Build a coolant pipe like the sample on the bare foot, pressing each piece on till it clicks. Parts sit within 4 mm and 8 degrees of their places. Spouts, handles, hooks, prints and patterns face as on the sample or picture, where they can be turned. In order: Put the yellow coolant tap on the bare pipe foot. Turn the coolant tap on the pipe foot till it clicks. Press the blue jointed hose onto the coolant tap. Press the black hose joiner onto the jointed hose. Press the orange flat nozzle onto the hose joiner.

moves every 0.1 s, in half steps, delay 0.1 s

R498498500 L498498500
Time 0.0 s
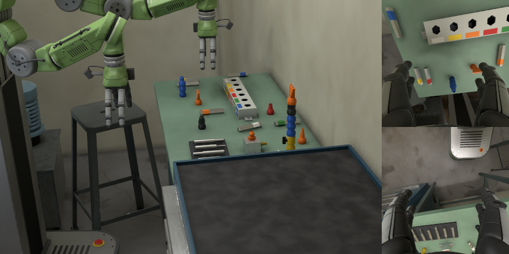C524 R438676678500600500506500600126t518426647i518574647m482574647r482426647e370639704 L506676794500600500495500400126t518574647i518426647m482426647r482574647e430626799

R498498500 B501498500
B502492498
B504484497
B507477495
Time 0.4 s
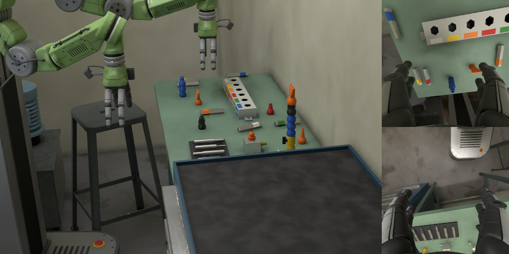C524 R438675677500600500506500600126t518426647i518574647m482574647r482426647e370639702 L506676792500600500494500400126t518574647i518426647m482426647r482574647e430626797

B510470493
B511462492
B513456491
B514451490
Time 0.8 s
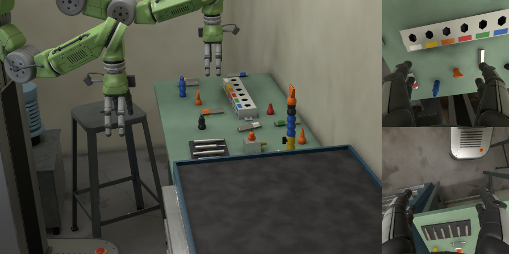C524 R440676660500600500508500600126t518426647i518574647m482574647r482426647e372639689 L511676774500600500492500400126t518574647i518426647m482426647r482574647e434626783

B515447489
L496498500 B516442488
B518439487
B519437486
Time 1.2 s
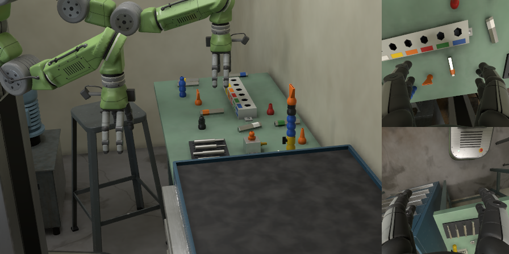C524 R442675633500600500512500599126t518426647i518574647m482574647r482426647e375639665 L516676744500600500489500401126t518574647i518426647m482426647r482574647e440626757

B519436486
B518437487
B518437487
B517439487
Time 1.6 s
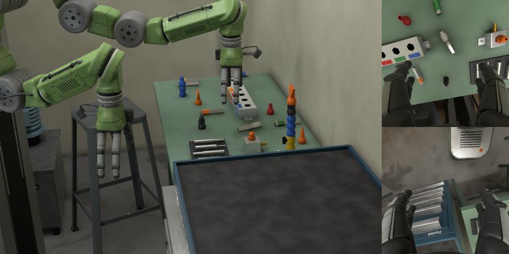C524 R443676600500600500516500599126t518426647i518574647m482574647r482426647e378639636 L522676708500600500485500401126t518574647i518426647m482426647r482574647e446626725

B517442487
B516445488
B515449489
B513455491
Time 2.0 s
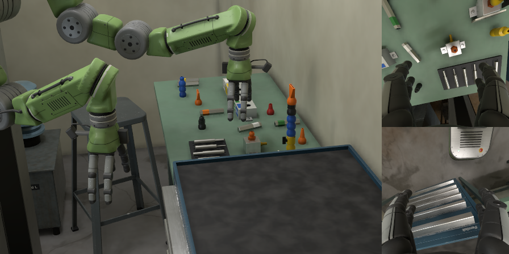C524 R443676571500600500519500598126t518426647i518574647m482574647r482426647e379639609 L526676677500600500481500402126t518574647i518426647m482426647r482574647e451626695

B512462492
B510468493
B507474495
B505482496
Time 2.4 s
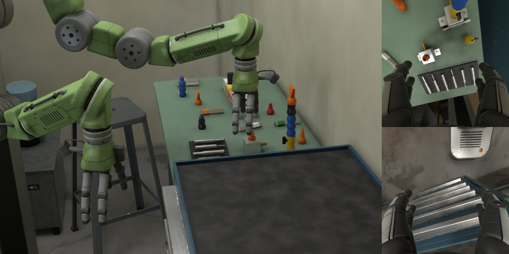C524 R442676553500600500522500598126t518426647i518574647m482574647r482426647e379639591 L528676656500600501478500402126t518574647i518426647m482426647r482574647e453626675

B503490498
hold
hold
hold
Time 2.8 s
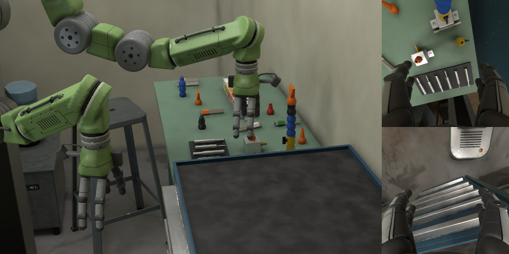C524 R442676548500600500522500598126t518426647i518574647m482574647r482426647e379639585 L528676651500600500478500402126t518574647i518426647m482426647r482574647e454626669

hold
hold
hold
L496500492500504500500t500495500i500505500m500505500r500495500
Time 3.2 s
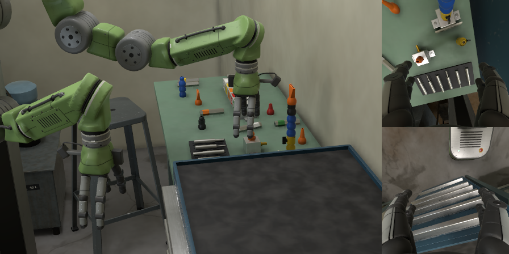C524 R442676549500600500522500598126t518426647i518574647m482574647r482426647e379639585 L528676652500600500478500402126t518574647i518426647m482426647r482574647e454626669

L492504490500508500500t500490500i500510500m500510500r500490500
L492504488500510498500t500488500i500512500m500512500r500488500
L494504488500508498500t500490500i500511500m500511500r500489500
L497506486500508500500t500493500i500511500m500511500r500489500
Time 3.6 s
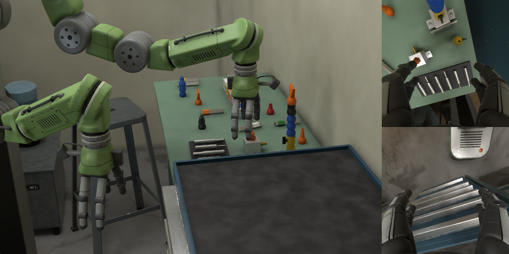C524 R442676549500600500522500598126t518426647i518574647m482574647r482426647e379639585 L527677649500600500473500404109t518563647i518437647m482437647r482563647e453627668

L497506486500508500500t500495500i500511500m500511500r500489500
L499508484500508500500t500495500i500511500m500511500r500489500
L501508484500508500500t500494500i500511500m500511500r500489500
L503508482498506500500t500493500i500511500m500511500r500489500
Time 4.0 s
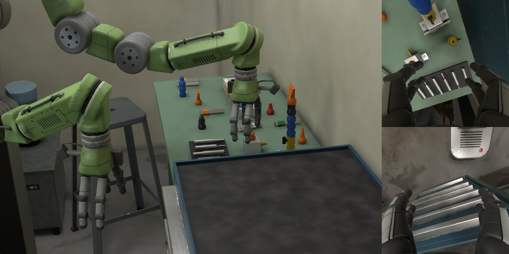C524 R442676549500600500522500598126t518426647i518574647m482574647r482426647e379639585 L527679646500600501467501406089t518555647i518450647m482450647r482550647e454627667

L505508482498504500500t500492500i500511500m500511500r500489500
L507510484t500491500i500512500m500512500r500488500
L509512486t500491500i500512500m500512500r500488500
L511510486t500491500i500512500m500512500r500488500
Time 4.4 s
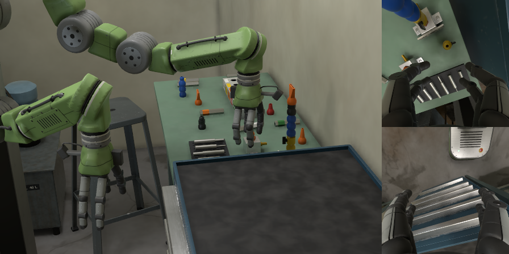C524 R442676549500600500522500598126t518426647i518574647m482574647r482426647e379639585 L529681642500600500465500407065t518545647i518464647m482464647r482536647e455626665

L510512488500498498500t500491500i500512500m500512500r500488500
L512512488500496498500t500488500i500506500m500506500r500494500
L512510490500494500500t500488500i500506500m500506500r500494500
L510510492500492500500t500487500i500504500m500504500r500496500
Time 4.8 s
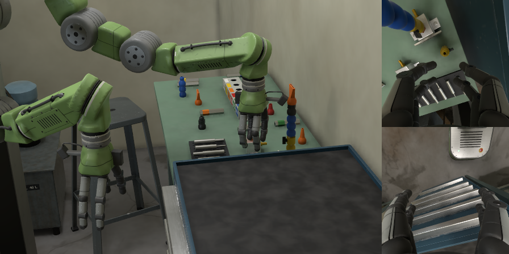C524 R442676549500600500522500598126t518426647i518574647m482574647r482426647e379639585 L532684639500600500466500406041t518532647i518475647m482475647r482525647e458625663

L512510494500492500500t500498499i500506499m500506499r500494499
L512508496500492498500t500493498i500513496m500513496r500487496
L510506498500492498500t500498499i500502499m500502499r500498499
L504506500t500491499i500507498m500507498r500493498
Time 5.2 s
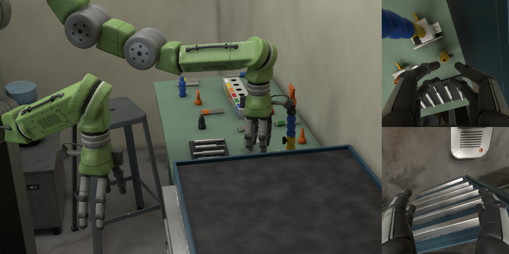C524 R442676549500600500522500598126t518426647i518574647m482574647r482426647e379639585 L535687638500600501472501404023t518523646i518484645m482484645r482516645e461623662

Lt500499501i500494502m500494502r500506502
hold
hold
hold
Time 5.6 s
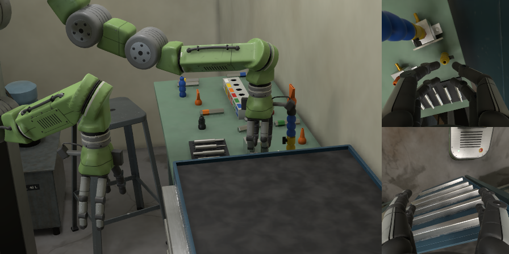C524 R442676549500600500522500598126t518426647i518574647m482574647r482426647e379639585 L536687638500600501474500404023t518520646i518481646m482481646r482519646e462622662

hold
hold
L496496502
hold
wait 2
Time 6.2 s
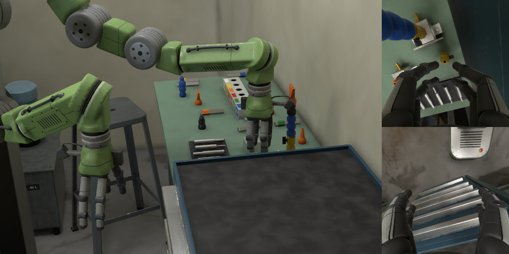C524 R442676549500600500522500598126t518426647i518574647m482574647r482426647e379639585 L535687638500600500473501404025t518521647i518480647m482480647r482520647e462623662

L498512502498498500500t500497500i500503500m500503500r500497500
L498524502t500495500i500505500m500505500r500495500
L498530502t500495500
L498526502t500495500i500505500m500505500r500495500
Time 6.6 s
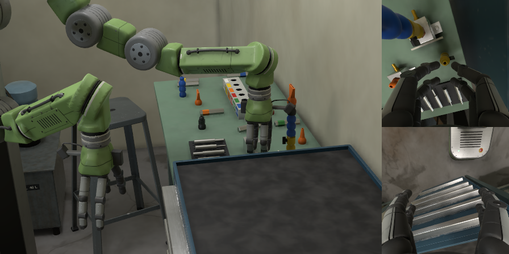C524 R442676549500600500522500598126t518426647i518574647m482574647r482426647e379639585 L535690638500600500474500403019t518517647i518483647m482483647r482517647e462623662

L498516502t500495500i500505500m500505500r500495500
Lt500495500i500505500m500505500r500495500
Lt500501500i500500499m500505500r500495500
Li500500499m500505500r500495500
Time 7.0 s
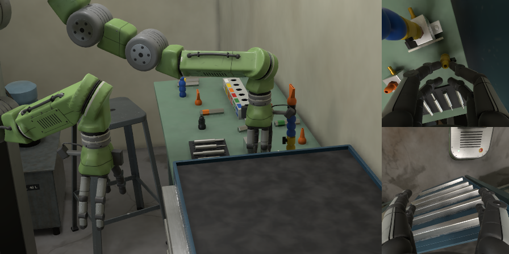C524 R442676549500600500522500598126t518426647i518574647m482574647r482426647e379639585 L535693638500600500474500403012t518513647i518485647m482488647r482512647e462624662

Lt500501499m500505500r500495500
Lm500505500r500495500
Lt500496499i500504499m500504498r500496498
Lt500490496i500513495m500511494r500489494
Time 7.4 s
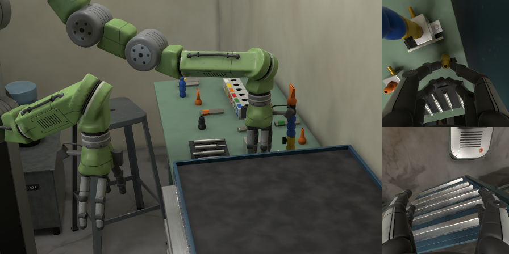C524 R442676549500600500522500598126t518426647i518574647m482574647r482426647e379639585 L535693638500600500474500403014t518515646i518485646m482493647r482507647e462624662

L496494500t500485494i500520491m500519489r500481489
L496478500t500485493i500522489m500520488r500480488
L498460502i500522490m500520489r500480489
L498456504500506500500
L494464508502516500500
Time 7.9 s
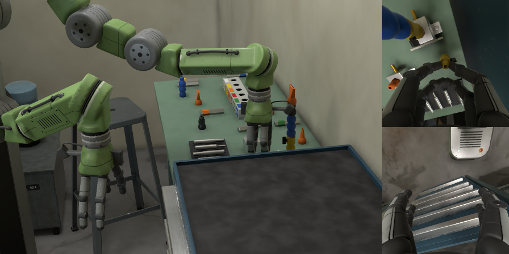C524 R442676549500600500522500598126t518426647i518574647m482574647r482426647e379639585 L535689638500600500474500403010t518512646i518487646m482495645r482505645e461623662

L491468518500530500500
L491470528500542500500
L491474534500550502500
L493476538500552502500e495508516
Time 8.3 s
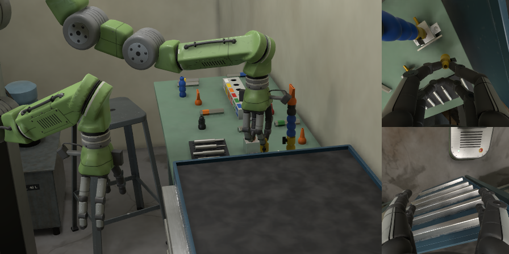C524 R442676549500600500522500598126t518426647i518574647m482574647r482426647e379639585 L534682641501600500455500411010t518513646i518487646m482495645r482505645e460624664

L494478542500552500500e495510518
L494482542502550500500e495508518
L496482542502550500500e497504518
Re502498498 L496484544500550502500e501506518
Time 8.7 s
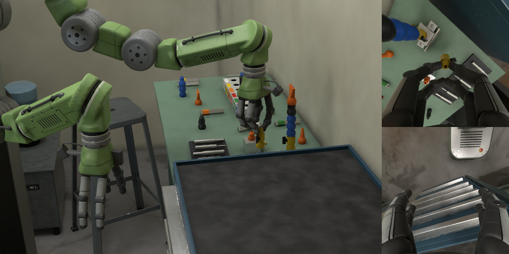C524 R442676549500600500522500598126t518426647i518574647m482574647r482426647e379639585 L533678650501600500424500435010t518513646i518487646m482495645r482505645e458626668

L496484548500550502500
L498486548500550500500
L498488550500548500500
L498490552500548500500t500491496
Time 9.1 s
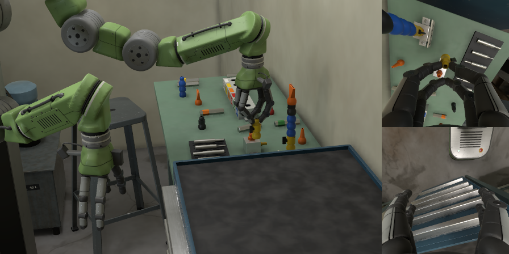C524 R442676549500600500522500598126t518426647i518574647m482574647r482426647e379639585 L533674660500600500405500468000t518507643i518495643m482495645r482505645e458627672

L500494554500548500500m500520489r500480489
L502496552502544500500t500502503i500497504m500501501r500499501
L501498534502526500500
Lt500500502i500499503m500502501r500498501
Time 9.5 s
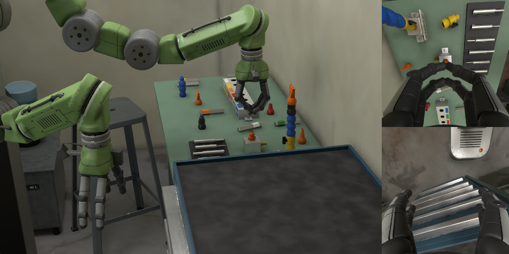C524 R442676549500600500522500598126t518426647i518574647m482574647r482426647e379639585 L533673671500600500400500502000t518507644i518495644m482494645r482506645e458628677

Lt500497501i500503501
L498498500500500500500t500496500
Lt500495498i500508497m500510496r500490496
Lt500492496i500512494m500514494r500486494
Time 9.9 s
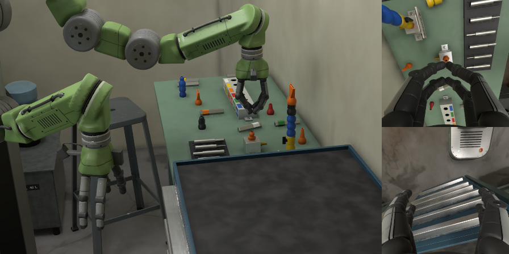C524 R442676549500600500522500598126t518426647i518574647m482574647r482426647e379639585 L534673673500600500400500506000t518507647i518493647m482493647r482507647e458628678

Lt500496498i500506497m500508497r500492497
Lm500507497r500493497
Lt500497499
Lm500506497r500494497
L496498498t500497499i500505498
L497504486500506496500t500500498i500502498m500503497r500497497
L497514470500514492500t500506500i500495500m500495499r500505499
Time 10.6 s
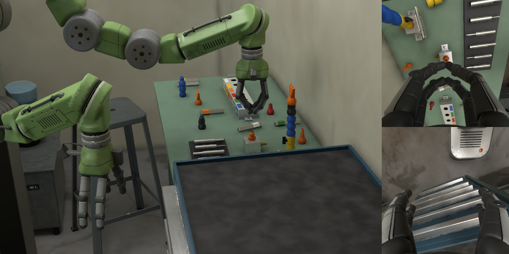C524 R442676549500600500522500598126t518426647i518574647m482574647r482426647e379639585 L534673673500600500400500506000t518507647i518494647m482494647r482506647e458628678

L498520458500520488500t500512500i500488500m500487500r500513500
L498522450501526484500t500512500i500487500m500487500r500513500
L498522450501532482500i500490500
L498518454501534482500t500503500
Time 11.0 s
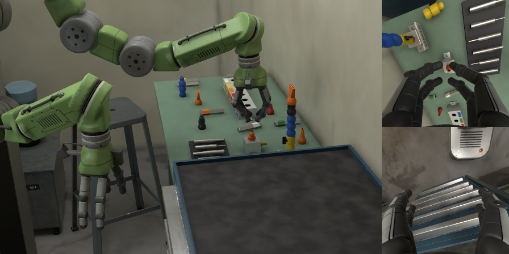C524 R442676549500600500522500598126t518426647i518574647m482574647r482426647e379639585 L534678664508600500402508520016t518517646i518485646m482485647r482515647e454633675

L496518458503534480500
L497516460505534478500
L497514462507536478500t500499500i500501500m500501500r500499500
L497512464507536478500
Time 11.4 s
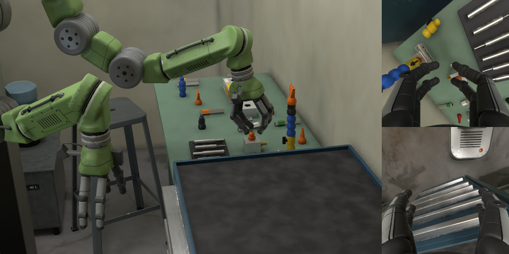C524 R442676549500600500522500598126t518426647i518574647m482574647r482426647e379639585 L534682655522597498413521545024t518520646i518480646m482480646r482520646e447640672

L497512466509536478500
L497512464511536478500
L495512466511534478500
L497510468513534476500
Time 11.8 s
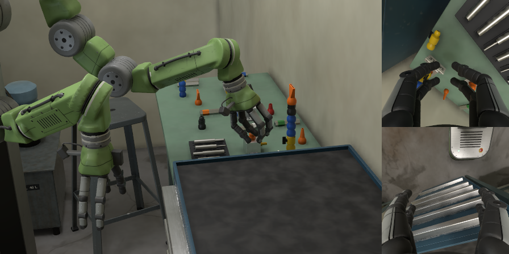C524 R442676549500600500522500598126t518426647i518574647m482574647r482426647e379639585 L534685647537593497433529568022t518519646i518481646m482481646r482519646e440645670

L495512468515534477500
L495510468517534477500
L497512470517534477500
L497512470519532477500
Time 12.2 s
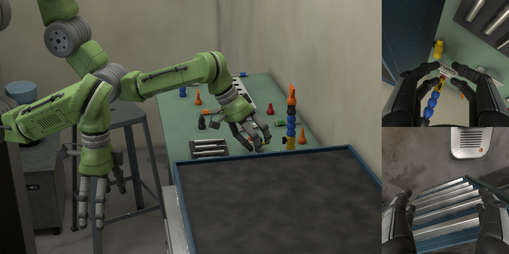C524 R442676549500600500522500598126t518426647i518574647m482574647r482426647e379639585 L534687639551586495458530586022t518519646i518481646m482481646r482519646e432650669

L497514472519528477500
L499514474517524481500
L499510484511516486500
L498502494
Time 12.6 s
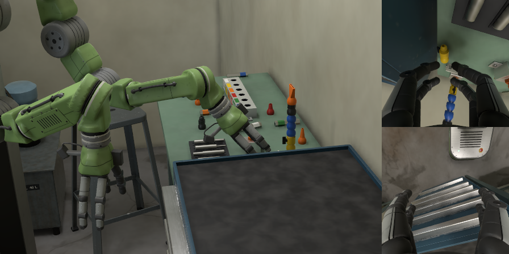C524 R442676549500600500522500598126t518426647i518574647m482574647r482426647e379639585 L535690633563578494482522596022t518519646i518481646m482481646r482519646e426653669

L498500500500502498500
hold
hold
L498514496502498502500
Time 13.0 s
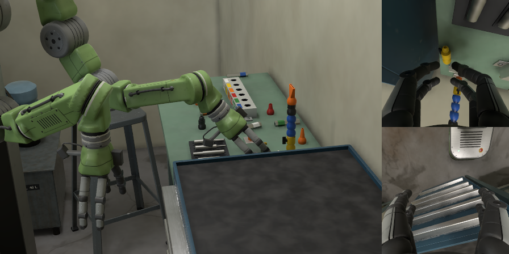C524 R442676549500600500522500598126t518426647i518574647m482574647r482426647e379639585 L535690632565576493486521597022t518519646i518481646m482481646r482519646e425653670

L500530488
L500534488502500500500
L500532492
L500526498
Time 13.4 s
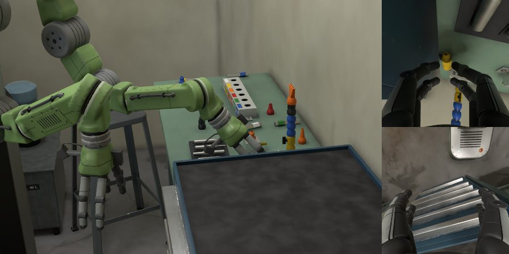C524 R442676549500600500522500598126t518426647i518574647m482574647r482426647e379639585 L535696630564576495485519597022t518519646i518481646m482481646r482519646e426653668

L498518500t500498500i500502500m500502500r500498500
L498510502t500496500i500504500m500504500r500496500
Lt500496500i500504500
L498500502t500496500i500504500m500504500r500496500
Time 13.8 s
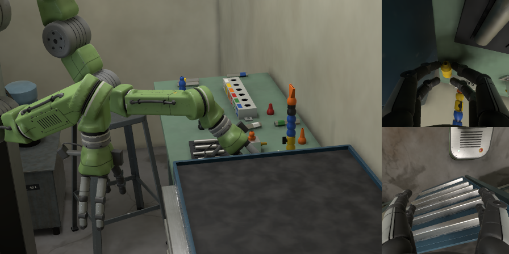C524 R442676549500600500522500598126t518426647i518574647m482574647r482426647e379639585 L535700629564576495485519597018t518517646i518483646m482483646r482517646e426653668

L498500502t500496500i500504500m500504500r500496500
Lt500498500i500499500m500504500r500496500
Lt500501500i500499500m500504500r500496500
Lm500504500r500496500
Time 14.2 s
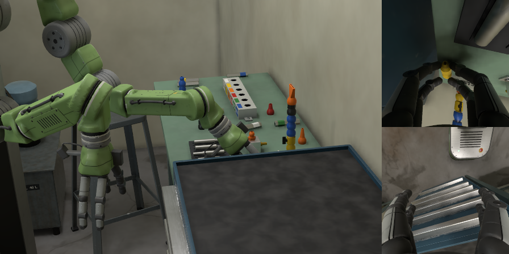C524 R442676549500600500522500598126t518426647i518574647m482574647r482426647e379639585 L535700629564576495485519597013t518514647i518485647m482487646r482513646e426653668

Lm500504500r500496500
Lm500504500r500496500
Lm500504500r500496500
Lt500499500i500502500m500501500r500499500
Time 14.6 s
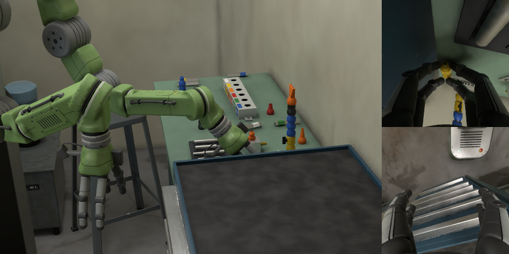C524 R442676549500600500522500598126t518426647i518574647m482574647r482426647e379639585 L535700629564576495485519597015t518515647i518484647m482492646r482508646e426653668

Lt500493497i500510496m500508496r500492496
Lt500490497i500515495m500512494r500488494
Lt500491497m500512494r500488494
Lt500491497i500513495
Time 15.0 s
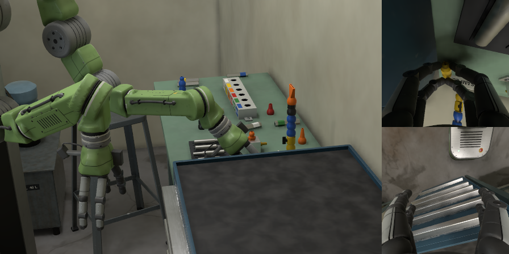C524 R442676549500600500522500598126t518426647i518574647m482574647r482426647e379639585 L535701629564576495485519597011t518513646i518486646m482494646r482506646e426653668

Lt500491496m500512494r500488494
Li500513494
L498496502t500490496i500514494
L496476512m500513494r500487494
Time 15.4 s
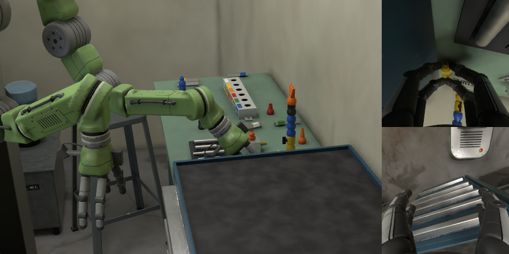C524 R442676549500600500522500598126t518426647i518574647m482574647r482426647e379639585 L535700630564576495485519597010t518513646i518487646m482494645r482506645e426653668

L493450524i500515494
L493436540498498500500m500514493r500486493
L492436552494496502500t500488495i500517492m500516492r500484492
L494444556484492505500t500486494i500519491m500518491r500482491
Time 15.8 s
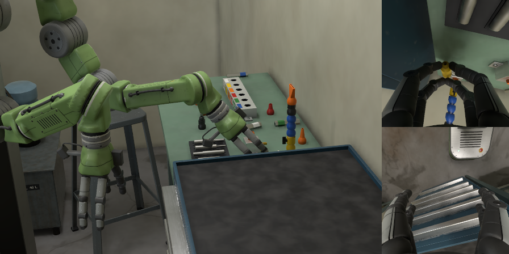C524 R442676549500600500522500598126t518426647i518574647m482574647r482426647e379639585 L534690636564576495484520597010t518513646i518487646m482494645r482505645e425653670

L496454558474486509500t500485493i500522490m500520489r500480489
L498462556468482511500
L500468554466480513500
L500472552463480515500i500521490
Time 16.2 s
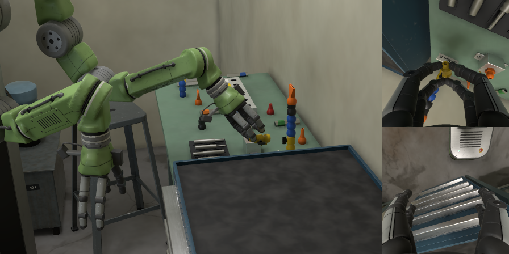C524 R442676549500600500522500598126t518426647i518574647m482574647r482426647e379639585 L533681648560579485472538588010t518513646i518487646m482495645r482505645e424653675

L498478552463480517500
L500480550465480519500
L500482548465480519500
L500484546463478521500
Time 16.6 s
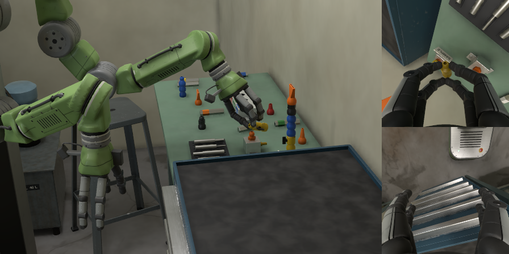C524 R442676549500600500522500598126t518426647i518574647m482574647r482426647e379639585 L533676658553580472454555570010t518513646i518487646m482495645r482505645e427651680

L500488544463478521500e523492523
L501490540463478523500e525492525
L501490538463478525500e525488525
L499492536465478527500e527486525
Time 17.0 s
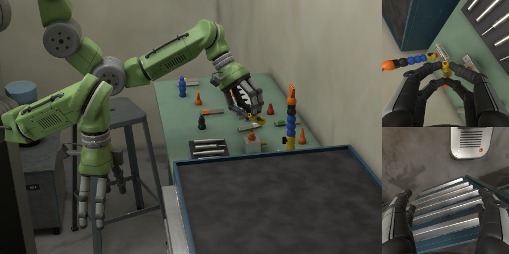C524 R442676549500600500522500598126t518426647i518574647m482574647r482426647e379639585 L534674667546579458434561544010t518513646i518487646m482495645r482505645e431649685

L499498534465478529500
L499498530465478531500
L499498526465478531500
L497502520467480533500
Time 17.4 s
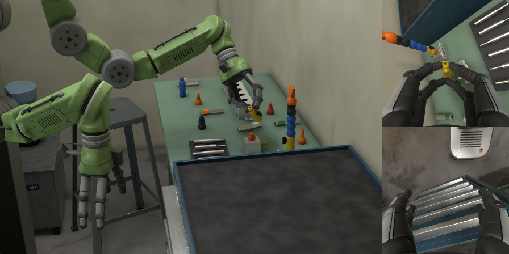C524 R442676549500600500522500598126t518426647i518574647m482574647r482426647e379639585 L533673673537575444417553516010t518513646i518487646m482495645r482505645e437646690

L497504516467480533500
L498506512467480535500
L496512508467480537500
L494518502471482533500
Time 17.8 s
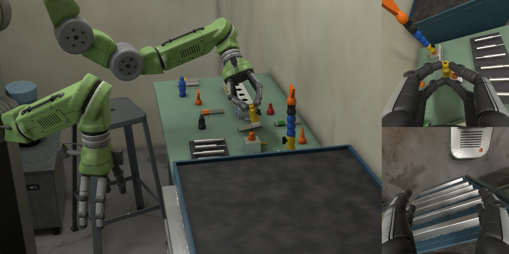C524 R442676549500600500522500598126t518426647i518574647m482574647r482426647e379639585 L533674676528567431405530491010t518513646i518487646m482495645r482505645e442642695

L494522498477486529500
L496516498487492518500
hold
hold
